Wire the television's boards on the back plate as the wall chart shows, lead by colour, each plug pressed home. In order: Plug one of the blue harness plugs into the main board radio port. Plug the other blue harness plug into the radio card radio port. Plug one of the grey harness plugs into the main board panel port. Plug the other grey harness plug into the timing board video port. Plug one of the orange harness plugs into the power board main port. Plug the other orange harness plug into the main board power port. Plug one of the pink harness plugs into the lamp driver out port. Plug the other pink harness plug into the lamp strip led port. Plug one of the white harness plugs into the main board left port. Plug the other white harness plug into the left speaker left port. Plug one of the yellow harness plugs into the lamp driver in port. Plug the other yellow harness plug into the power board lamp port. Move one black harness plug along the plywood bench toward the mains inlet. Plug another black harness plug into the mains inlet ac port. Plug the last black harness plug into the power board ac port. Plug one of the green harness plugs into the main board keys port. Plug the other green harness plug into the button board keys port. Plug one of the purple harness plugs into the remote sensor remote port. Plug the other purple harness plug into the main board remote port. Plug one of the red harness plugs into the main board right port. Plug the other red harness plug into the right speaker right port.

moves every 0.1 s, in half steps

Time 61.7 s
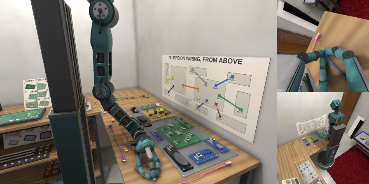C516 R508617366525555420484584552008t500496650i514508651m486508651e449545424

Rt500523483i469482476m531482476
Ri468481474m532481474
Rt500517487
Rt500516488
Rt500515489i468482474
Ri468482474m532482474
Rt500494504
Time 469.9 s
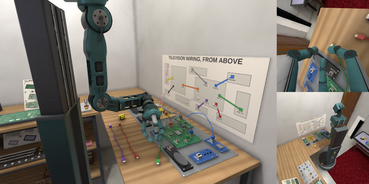C516 R515594392510569429490572569029t500477652i520512653m480511652e446554411

hold
hold
R498506499
R498518499e535520521
R496536501e535538521
R496550501e535548521
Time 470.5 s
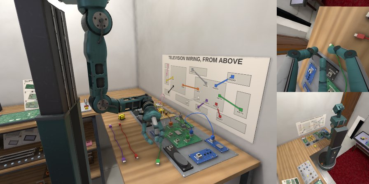C516 R515598393510569429490572569029t500477652i520512653m480511652e446557411

R496554501e535546521
R496552501e535546521
R496542501e533546521
R496526499e531538520
R496510499
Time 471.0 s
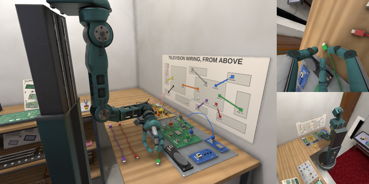C516 R515609393510569429490572569029t500477652i520512653m480511652e447568412

hold
hold
hold
hold
R502512494494504498500
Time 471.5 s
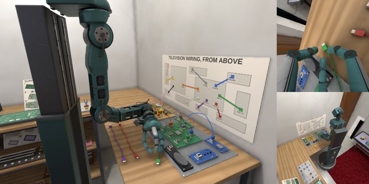C516 R515609392510569429490572568029t500477652i520512653m480511652e446569411

R505520487488506498500
R505526481485506499500
R504528478487504500500
R500526477492502499500
R495520479
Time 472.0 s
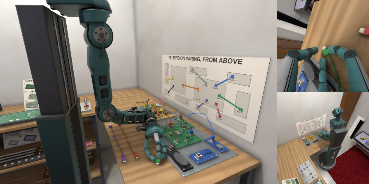C516 R517615387508561421494579561029t500477652i520512653m480511652e451569414

R494514483
R493510489
R496506494
hold
Rm499501501
Ri502501501
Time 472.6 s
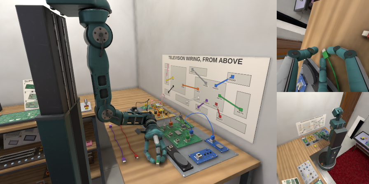C516 R516616385508561421494579561028t500477652i519511652m481511652e450569414

Rt500502501i499499501m501500501
Rt500504500i497498500m503498500
Rt500505500i496498500m504498500
Rt500506500i496498500m504498500
Rt500505500i499499500m501499500
Rt500505500i501500500m499501500
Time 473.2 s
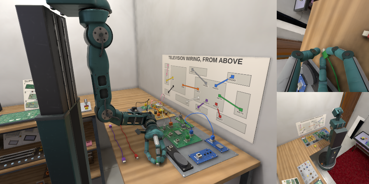C516 R516617385508561422494579561019t500484653i516509653m484509652e450569414

Rt500505500
Rt500505500
Rt500505500
Rt500505500
Rt500505500
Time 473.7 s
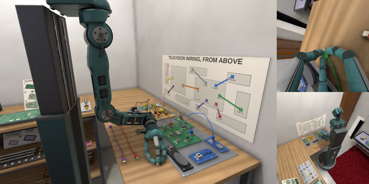C516 R516617385508561421494579561014t500492653i516509652m484509652e450569414

Rt500503498i495497498m504498498
Rt500510493i484491492m515491492
Rt500518486i473484481m527485482
Rt500522483i467481473m532481474
Rt500517487
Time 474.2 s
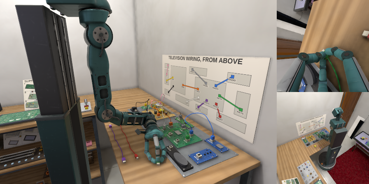C516 R516617385508561422493579561005t500501647i513508651m486508651e450569414

Rt500515489m532482475
Rt500514490
Ri467482473m532482475
Rt500496503m531482475
Rt500493504
Rt500491505
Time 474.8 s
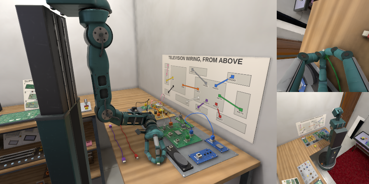C516 R516617385508561422494579561006t500497649i513508651m487508650e450569414

Rt500492504
Rt500497501
Rt500504498
hold
hold
hold
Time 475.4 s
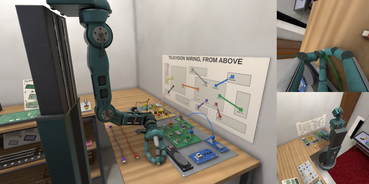C516 R516617385508561422494579561007t500495650i513508651m487508650e450569414

hold
R496486499
R496470499
R498450499504500499500
R503434499508500501500
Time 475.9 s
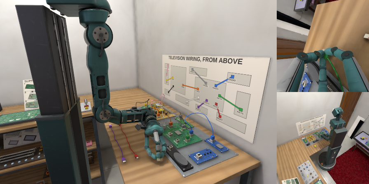C516 R516609385508563423493577563007t500495650i513508651m487508650e448569413

R513414498518500502500
R527400497530498505500
R544402497546494508500
R558416493556492510500
R569440493560490509500
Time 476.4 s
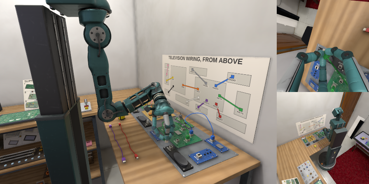C516 R527587385505587452486548586007t500495650i513508651m487508650e453569415

R574464491561488507500
R576484491563486508500
R576494491562484510500
R574502491562482510500
R572512490565484509500
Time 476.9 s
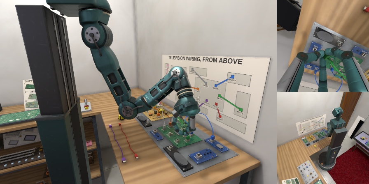C516 R547584385499600506472494596007t500495650i513508651m487508650e481563410

R569528491566484507500
R566544494563486508500
R555564497556488505500
R543578499548490503500t500506496
R525582501535494502500t500509494
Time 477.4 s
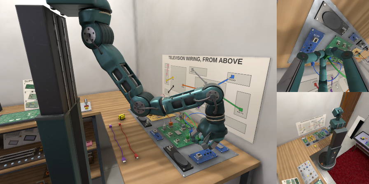C516 R563598385489584552463447577006t500497649i513508651m487508650e496553395

R509574503521498501500t500511493
R498560506509500499500t500510493
R494544504t500510494
R493526502
hold
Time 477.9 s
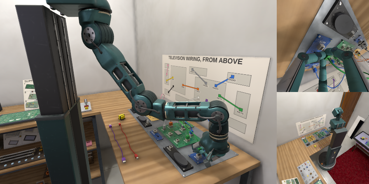C516 R564609385488581558463442573004t500500648i513508651m487508650e498551392

R495502502
R495500502
hold
hold
hold
R499496497
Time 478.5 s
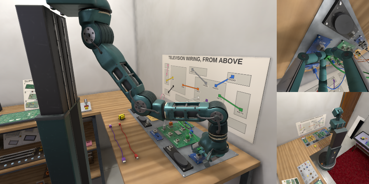C516 R563610386488581558463443573004t500500648i513508651m487508650e498551392

hold
R499494497
hold
hold
R498498499496500499500
R498500499496502501500
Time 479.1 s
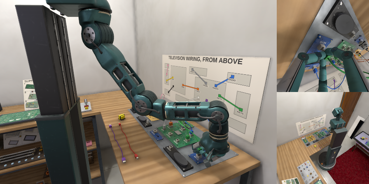C516 R564610385488582556463443574004t500500648i513508651m487508650e498551392

R498500499496502501500
R498500499496500501500
R498500499
R498502499
R498502499
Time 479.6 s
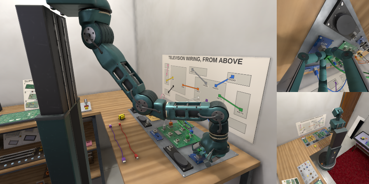C516 R564611385487583555464444575004t500500648i513508651m487508650e499551393

R498502499
hold
hold
Rt500498501
Rt500497502
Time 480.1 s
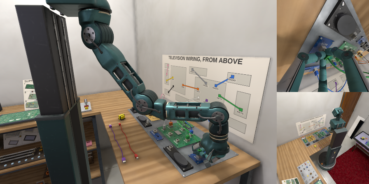C516 R564612385487582555464444575005t500499648i513508651m487508650e499550393

Rt500496502
R496502501497502497500
R495506502495502496500t500499501
R497510503494500498500t500502500
R497514503494500498500
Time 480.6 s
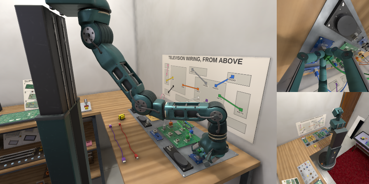C516 R564612385488584553464446576006t500497650i513508651m487508650e499551393

R497516503494500498500
R496516505494500498500t500503498
R496514505t500503497
R495516507496500499500t500503497
hold
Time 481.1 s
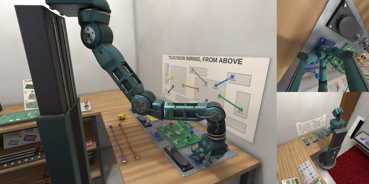C516 R564613385488585551464449578004t500499647i513508651m487508650e498552394

R496512505t500502499
Rt500502500
hold
Rt500499501i471483478m527484480
R497508503i487492493m512493494
R497504501t500499500i500500501m501500500
R498500499t500499500i501500500m499500500
R496496499t500498500i501500500m499500500
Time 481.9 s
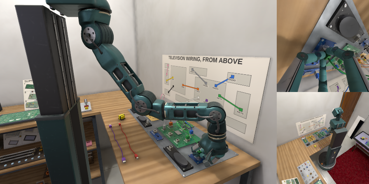C516 R564613385488585550464449578008t500499647i516509652m485509650e498552394

R496494499t500497500i501500499m499501499
R496490501t500493501i503502499m497502500
R497484497501500498500t500486503i506503500m493504501
R496478492t500485504i506503501m492504502
R499468485t500488504i503502501m496503502
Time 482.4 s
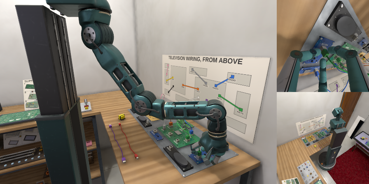C516 R564610384488585551464449578028t500483650i521512652m478513651e498552394

R501458481t500493502i499500500m499500501
R503442474t500496501i498499500m502499500
R505430468m503498500
R505430468
R503438474
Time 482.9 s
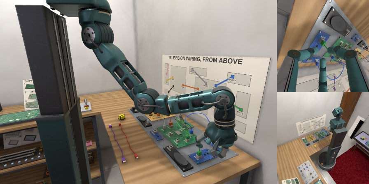C516 R566596378488586550464449578029t500478652i520511652m480512652e501548390

R501446479
R502448484
R506454489496500492500
R514458492493500485500
R517476495493500485500
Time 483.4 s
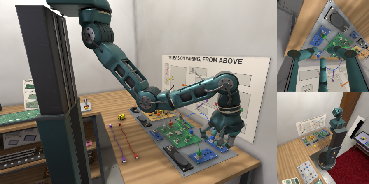C516 R569584374494588547460454580029t500478652i519511652m480511652e503546388

R517492495493500485500
R510502495495500490500
hold
hold
hold
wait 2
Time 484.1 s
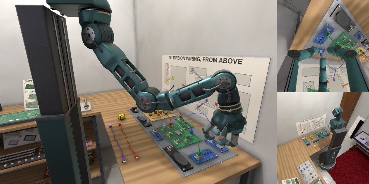C516 R571584374499589545458459581029t500478652i519511652m480511652e503546388

R494502500
hold
hold
R494500500
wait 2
R496492499e530468500
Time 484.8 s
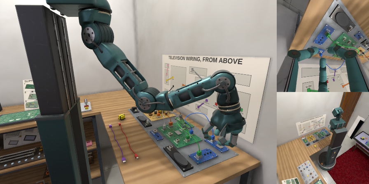C516 R571584374499589545458459581029t500478652i519511652m480511652e502547389

R496478499e530452500
R496460499e530436498
R496450499e530428498
R496446501e530428498
R496450501e530430498
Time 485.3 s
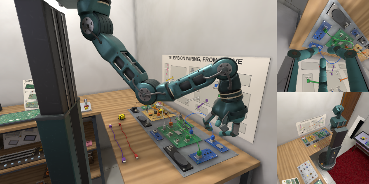C516 R571572374499589545458459581029t500478652i519511652m480511652e502538388

R496464499e528434500
R496482499e527444501
hold
hold
hold
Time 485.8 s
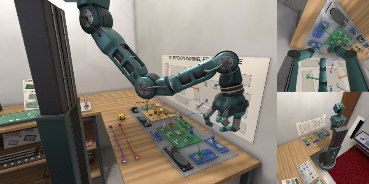C516 R571569374499589545458459581029t500478652i519511652m480511652e502532389

hold
hold
B494500504
B480500512
R492498499 B464499522
B450499529
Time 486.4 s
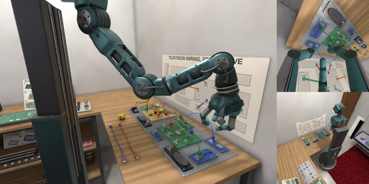C516 R567570378497589545455458579029t500478652i519511652m480511652e496532390

R480492501 B442498533
B440498536
B445498537
B454498531
B468499523
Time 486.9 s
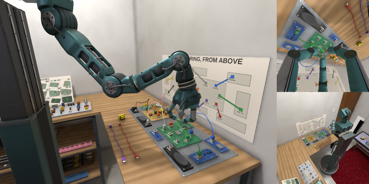C516 R538568391493589544445460573029t500478652i519511652m480511652e470532393

R514510490 B484499511
R518512481
R523518477
hold
hold
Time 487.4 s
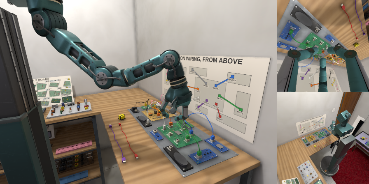C516 R534567392493590544444460573029t500478652i519511652m480511652e471526389

hold
hold
R495500507
R488496515
hold
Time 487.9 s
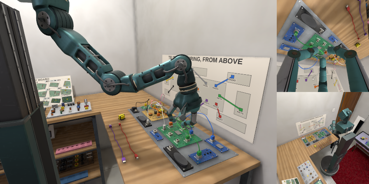C516 R540571389490589545445457572029t500478652i519511652m480511652e469529392

R471484521
R467484520495500496500 B500500500
R460492515487502495500
R457504508479506492500
R445514503469510491500
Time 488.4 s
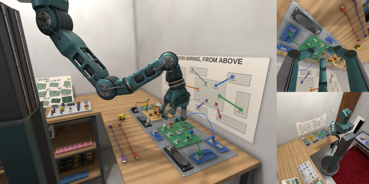C516 R531569394494593537445466576029t500478652i519511652m480511652e462536397

R430518506461512490500
R410522512454514487500
R395524519447516483500
R385524524443516481500
R378524526443514481500
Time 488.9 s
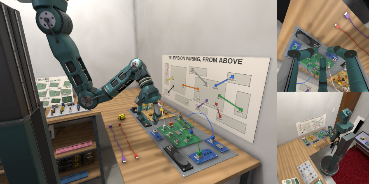C516 R509574397510599495454509588029t500478652i519511652m480511652e433551411

R376530525443514481500
R378540524445512482500
R385556522447508481500
R399574519453506483500
R421594512461504486500
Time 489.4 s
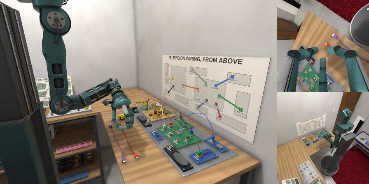C516 R480585402523582449468557576029t500478652i519511652m480511652e403554404

R442602507468502488500
R461596501477502492500
R477580492485502495500
R497558480
R510538472499500502500
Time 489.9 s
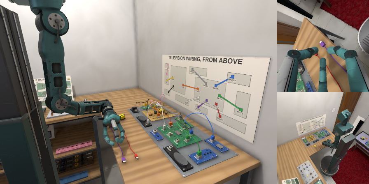C516 R469605404529567432475574563029t500478652i519511652m480511652e405554404

R516520474
R515510482
hold
hold
hold
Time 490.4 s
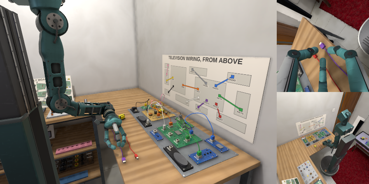C516 R471607401529568433474573563029t500478652i519511652m480511652e405554404

hold
R499500497
R499500496
hold
hold
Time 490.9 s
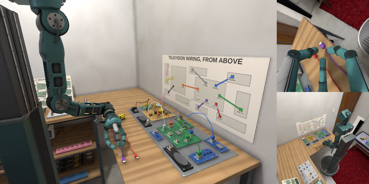C516 R470607401529568433474573563029t500478652i519511652m480511652e405554404

hold
R512510485498502499500
R522520474496502499500
R529526468494502498500
R529528468492502497500
